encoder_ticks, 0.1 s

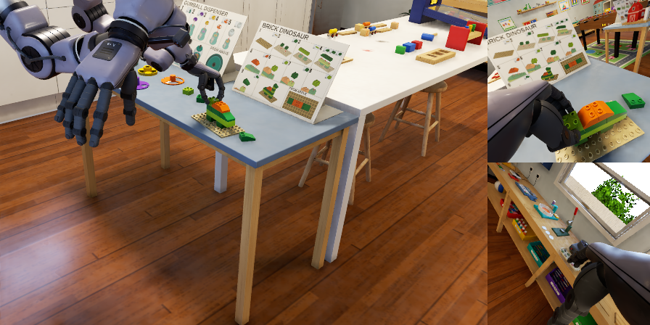R joints 40 -4 75 -51 -107 67, 574 -363 346, -3 -14 -99, 9 -99 13, 96, tips 15 -12 123, 26 105 124, 5 106 125, -16 106 122, -40 102 103. L joints -27 19 105 -19 -52 88, 344 425 81, 27 -13 -95, -48 -88 -2, 29, tips 16 -23 124, 22 -68 125, 5 -68 125, -12 -43 56, -28 -40 50. Torso joints 621. Base. Camera 1041 -899 677, -34 80 -49, 90 42 6
2503,2003,2905,1470,830,2813,96,15,-12,123,26,105,124,5,106,125,-16,106,122,-40,102,103,1745,2259,3245,1828,1456,3054,29,16,-23,124,22,-68,125,5,-68,125,-12,-43,56,-28,-40,50,621,0,0,2048

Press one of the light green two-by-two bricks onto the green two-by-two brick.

2503,2003,2905,1470,830,2813,96,15,-12,123,26,105,124,5,106,125,-16,106,122,-40,102,103,1746,2258,3247,1828,1453,3052,31,16,-22,124,22,-69,125,5,-69,125,-12,-43,55,-28,-41,50,621,0,0,2048
